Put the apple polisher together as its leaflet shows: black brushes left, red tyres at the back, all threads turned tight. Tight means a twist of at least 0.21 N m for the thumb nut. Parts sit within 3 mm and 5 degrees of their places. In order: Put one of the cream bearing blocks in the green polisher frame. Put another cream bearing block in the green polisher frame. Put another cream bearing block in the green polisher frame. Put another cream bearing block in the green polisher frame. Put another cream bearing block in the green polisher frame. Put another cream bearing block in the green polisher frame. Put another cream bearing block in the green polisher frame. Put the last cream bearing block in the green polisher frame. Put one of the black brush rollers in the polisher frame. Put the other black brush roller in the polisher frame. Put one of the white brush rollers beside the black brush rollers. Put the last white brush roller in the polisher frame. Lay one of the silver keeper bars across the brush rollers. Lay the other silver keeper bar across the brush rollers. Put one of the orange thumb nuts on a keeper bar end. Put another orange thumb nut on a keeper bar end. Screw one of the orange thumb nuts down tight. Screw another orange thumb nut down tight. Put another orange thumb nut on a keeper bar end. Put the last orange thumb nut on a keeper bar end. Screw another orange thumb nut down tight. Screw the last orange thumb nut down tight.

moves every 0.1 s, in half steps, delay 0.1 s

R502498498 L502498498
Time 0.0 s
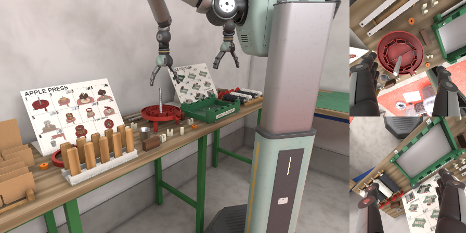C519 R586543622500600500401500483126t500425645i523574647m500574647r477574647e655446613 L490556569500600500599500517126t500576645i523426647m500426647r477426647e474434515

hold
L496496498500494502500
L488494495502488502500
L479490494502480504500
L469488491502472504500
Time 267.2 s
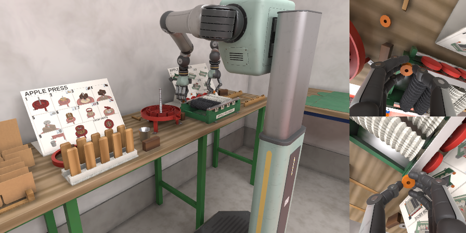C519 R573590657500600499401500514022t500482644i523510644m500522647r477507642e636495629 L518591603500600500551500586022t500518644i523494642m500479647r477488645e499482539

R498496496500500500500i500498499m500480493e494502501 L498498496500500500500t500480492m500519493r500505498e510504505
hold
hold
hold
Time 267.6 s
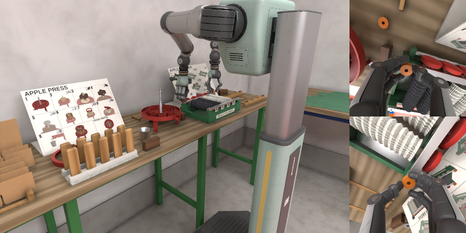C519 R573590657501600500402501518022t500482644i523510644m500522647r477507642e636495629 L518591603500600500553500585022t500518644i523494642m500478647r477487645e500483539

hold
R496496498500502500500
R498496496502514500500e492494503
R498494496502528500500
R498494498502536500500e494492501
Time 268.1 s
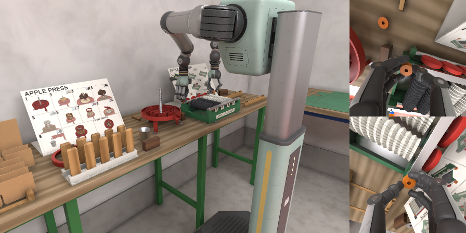C519 R574590657501600500403501525022t500483644i523510644m500523647r477507642e636494629 L518591603500600500554500584022t500518644i523494642m500478647r477487645e500483539

R498494498500536500500t500520491m500478492
R496494498500528500500
R496494500500520500500
R498494500502514502500
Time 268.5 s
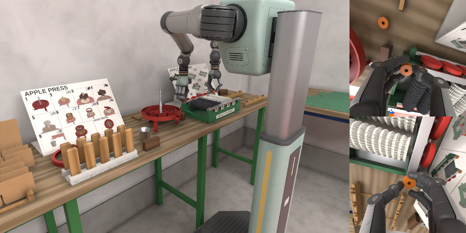C519 R574590657501600500411501546022t500483644i523509644m500523647r477507642e636494629 L518591603500600500554500584022t500518644i523494642m500478647r477487645e500483539

R500498496500500500500 L500498496500500500500
Rt500519491i500500501m500477491
Lt500481492m500520492
hold
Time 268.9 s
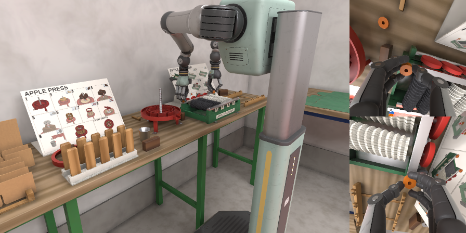C519 R574590657501600500411501546022t500484644i523509645m500524647r477507642e637494629 L518591603500600500553500585022t500517644i523494642m500478647r477487645e500483539

hold
R498496498 L498498496500502500500
R498496498502506500500 L498496496500508500500
R498494498502510500500i500498499m500476491 L500496496500514500500e504506502
R500494498502512500500 L500496496500516500500
R500494498500510500500 L500496496500512500500e502512502
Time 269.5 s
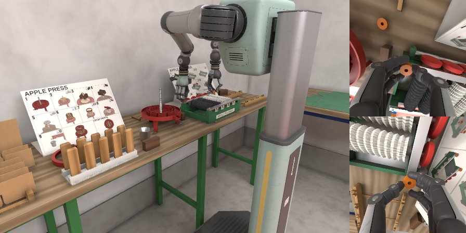C519 R574590657500600500413500549022t500484644i523509645m500524647r477507642e637494629 L518590604500600500557500582022t500517644i523494642m500478647r477487645e500483539

L498496496500508500500
L498496496
R498494498502504500500
hold
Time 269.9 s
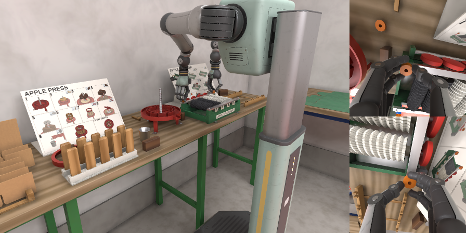C519 R574590657500600500414500551022t500484644i523509644m500524647r477507642e637494629 L518590604500600500562500579022t500517644i523494642m500478647r477487645e500484539

hold
Rt500514494i500500499m500482494 Lt500486494m500516494r500504498
R498492498t500505498i500500499m500493498 L498494496t500495498m500506498r500501499
Rt500499500i500501500m500501500 Lt500501500m500499500r500499500
Rr500501500 Li500499500
R500492500i500502501r500502500 L500492496i500498500r500499500
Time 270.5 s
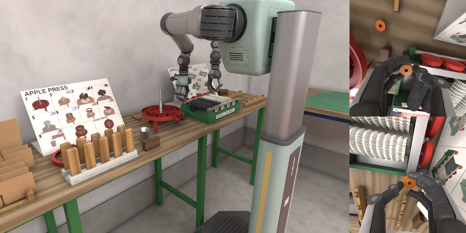C519 R574590656500600500415500552026t500482644i523509644m500526648r477507642e637494629 L518590604500600500562500579025t500519645i523494642m500476647r477486645e500484539

R500490500t500500499i500502500m500500499 L500492496t500500499m500499500r500499500
R498484498t500498499i500504500m500503499r500504500 L498486496500500500500t500502500i500496501m500497500r500497500
R495478493500500500500t500493500i500512501m500506500r500511502e487484505 L495478493500496500500t500506500i500489502m500494500r500491500
R482472484500496500500t500491501i500515502m500505500r500514503e477472508 L479470486502482500500t500508500i500485503r500489501
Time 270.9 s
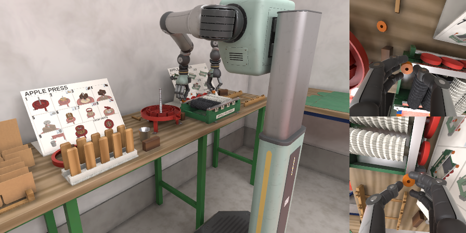C519 R573587656500600500415500553031t500479644i523514644m500528647r477512643e637492629 L517587603500600500561500579031t500522645i523489643m500473647r477482645e499482538

R463472472500492500500t500497501i500508502m500498500r500509503e465464508 L458470475502466500500t500502500i500491503m500501500r500496501
R438478457500490500500t500496500i500506501m500500499r500508502 L434478463500448498500t500503500i500492502m500500499r500497501
R421486447500488500500t500496500i500505500m500501499r500507501 L415486453500432498500t500504500i500492501m500498499r500496500
R414496440500484498500i500505500m500502500r500506501 L405494448500424500500m500498500
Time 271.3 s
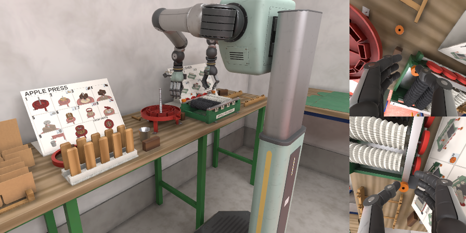C519 R564583650500600500412500548037t500474645i523524646m500529647r477523646e631487630 L507583598500600500535500594036t500526645i523478646m500472646r477476646e490480533

R410500440500484500500m500500501 L401498447500420500500
R408502440500484500500m500498500e402464495 L401500447500418500500m500501500
R408502440500484500500 L401498447500418500500
R410496440500484500500 L404498443500418500500
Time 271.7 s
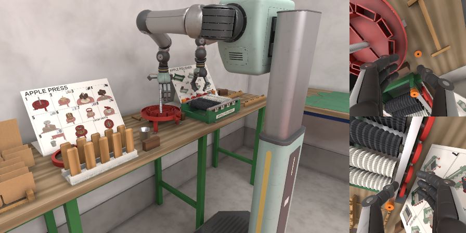C519 R541583636500600501406500535040t500471645i523528646m500529647r477527647e609483629 L483583586500600500469500595041t500530645i523472646m500471646r477472646e472483517

R410502436498484500500 L408498438500418500500m500501500e456498443
R408502440500484500500e406506474 L421500429500418500500e456492439
R410502440500484502500e407502468 L434498418500418500500
R410502440500484502500 L448498408500418500500
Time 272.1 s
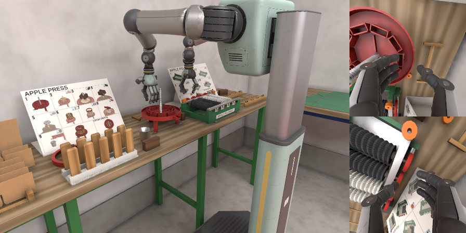C519 R524584625501600500403501525040t500471645i523528646m500528646r477527647e594484626 L467583573501600500424500565040t500530645i523472646m500472646r477472646e465483506

R410508440500484500500 L457500397500418502500e459496411
R412514442502484500500 L465504394498420500500e465494410
R416522443502484502500 L467508394498420500500e470508406
R423536447500486502500 L469520398500422500500e479520411
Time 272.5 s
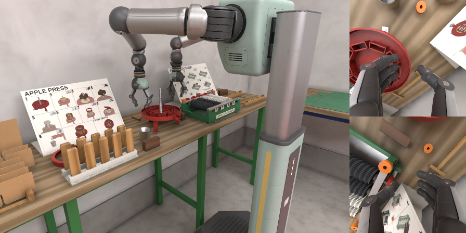C519 R504587611501600500401501513040t500471645i523528646m500528646r477527647e574486616 L457583551500600500400500510040t500530645i523472646m500472646r477472646e456482486

R429548454500486500500 L470532402500424500500
R438556459500488500500 L470546406500428500500
R451556467500492502500 L471556410498432500500
R468538478502494502500 L478554425498442500500
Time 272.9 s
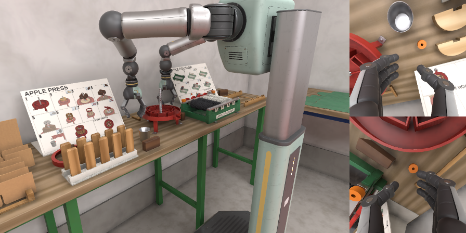C519 R488599601501600500400501503040t500471645i523528646m500528646r477527647e555496597 L449594528500600500413501450040t500530645i523472646m500472646r477472646e452490462

R485522488502496502500 L484548444500456502500
R496510496 L490536463500470502500
L496522479500484500500
L501508494500494500500
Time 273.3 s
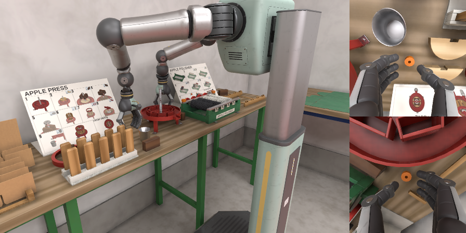C519 R485603599500600500400500501040t500471645i523528646m500528646r477527647e553499593 L446602519500600500428500430040t500530645i523472646m500472646r477472646e452494455

R504498500 L502502498
hold
hold
hold
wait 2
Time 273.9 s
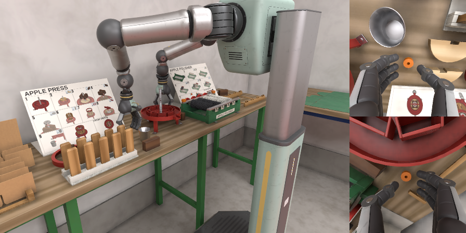C519 R485603599500600500400500501040t500471645i523528646m500528646r477527647e553499593 L446603519500600500429500430040t500530645i523472646m500472646r477472646e453494455

R508498501 L504496502
R508498503 L506496503
hold
hold
L502498500
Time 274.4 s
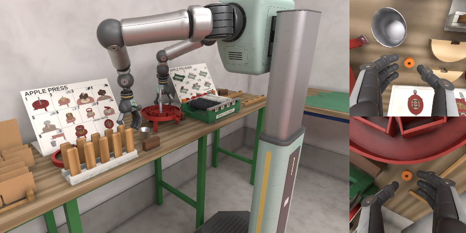C519 R486603600500600500400500502040t500471645i523528646m500528646r477527647e553499593 L446602519500600500429500430040t500530645i523472646m500472646r477472646e453494455

hold
R506500499500494500500 L502502500
R506504501500484500500 L500508498
R506514503500472500500 L498518496
R504524502498464500500 L498528496
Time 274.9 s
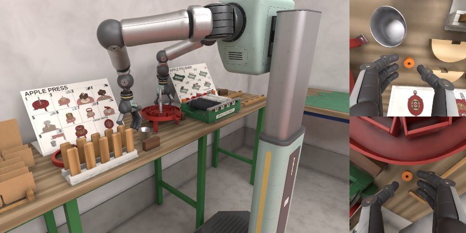C519 R486603600500600500400500496040t500471645i523528646m500528646r477527647e553499593 L446603519500600500429500430040t500530645i523472646m500472646r477472646e453495455

R504530502498470500500 L500532498t500496500i500503500m500503500r500503500
R504530502500484500500 L502530498t500493500i500507500m500507500r500507500
R504526500502494502500t500503500i500497500m500497500r500496500 L504522498t500490500i500510500m500510500r500510500
R506520499t500507500i500493500m500493500r500493500 L504514498t500489500i500511500m500511500r500511500
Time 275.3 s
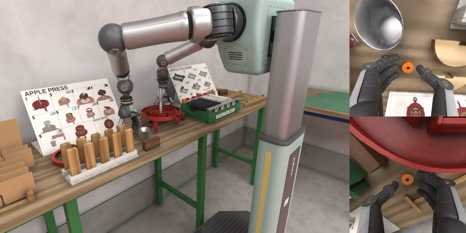C519 R486610600501600500403501476040t500471645i523528646m500528646r477527647e551503590 L445610519500600500429500430035t500527645i523475646m500475646r477475646e453498457

R506510499500500500500t500510500i500490500m500490500r500490500 L504504500t500497499i500501500m500501500r500501500
Rt500511500i500489500m500489500r500490500 Lt500493498i500502499m500503499r500501499
Rt500504500i500496500m500495500r500495500 L502500500t500489495i500503498m500506497r500503498
Rt500498500i500496500m500501500r500496500 Lt500488495i500505498m500508497r500505498
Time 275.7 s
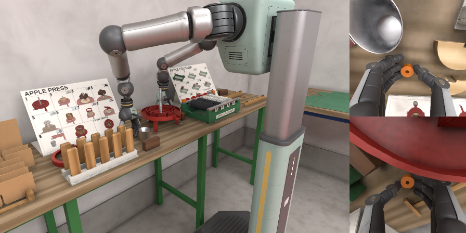C519 R486613600501600500403501475024t500479645i523517646m500520647r477517647e551505588 L445612519500600500429500430023t500520644i523482646m500480647r477482646e453499457

R504498500t500504499i500499500m500496499 Lt500488496i500505499m500510497r500506499
Rt500511496i500497499m500493498r500496498 Lm500511497
Rt500517494i500494498m500490497r500494497 Lt500494498i500500501m500510497r500504499
Rm500489497 Li500499500
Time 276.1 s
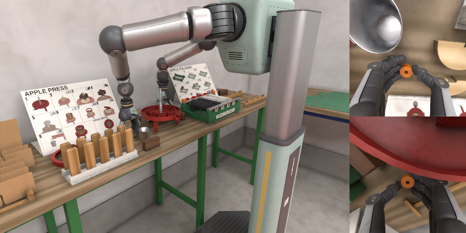C519 R486613601501600500403501475023t500480645i523516646m500521647r477514646e551505588 L445612519500600500429500430021t500517643i523487645m500479646r477483646e453499457

Ri500493498m500487496r500496499
Rt500508497i500495498m500489496r500500501 Lt500492498r500504499
hold
hold
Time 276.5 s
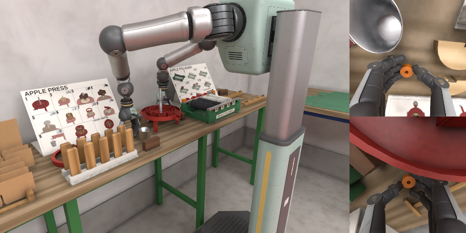C519 R486613600501600500403501475022t500482644i523516646m500521647r477509644e551505588 L445612519500600500429500430021t500518644i523486645m500480646r477483646e453499457

Rm500489497 L502498498
L502500498
hold
hold
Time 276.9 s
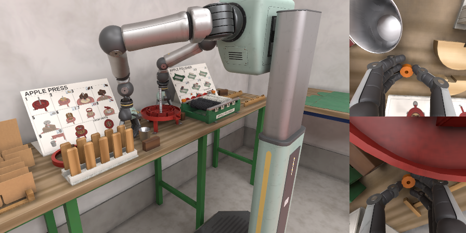C519 R486613601501600500403501475022t500482644i523515646m500521647r477510645e551505588 L445612519500600500429500430021t500518644i523486645m500480646r477483646e453499457

R508488501500496500500 L502488498t500490496i500502500m500511497r500506498
R516476504500492500500 L504472498t500488496i500503500m500512497r500507498
R529458513500482502500 L514450503t500490496i500502500m500511497r500506498
R546444521500470500500 L527434507t500492497i500499500m500510497r500504498
